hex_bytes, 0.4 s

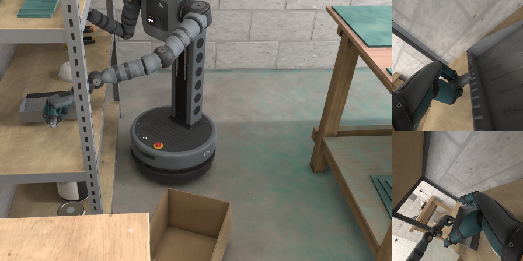R -486 783 1708, 36 0 -93, -93 6 -36, 96, tips 15 -12 123, 21 106 124, 4 106 125, -13 107 122, -28 104 102. L -475 962 1323, -31 92 -25, 88 38 30, 0, tips 14 -37 122, 23 -48 123, 5 -48 123, -10 -44 56, -22 -41 51. Camera 1601, 2 59 80, 100 -4 0

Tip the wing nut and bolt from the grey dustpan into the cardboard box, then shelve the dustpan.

80080080080080080000080080080080080080080080080080080080080080080080B82A8607ED7FB809FFF800800800800800800800800800800800800800800800
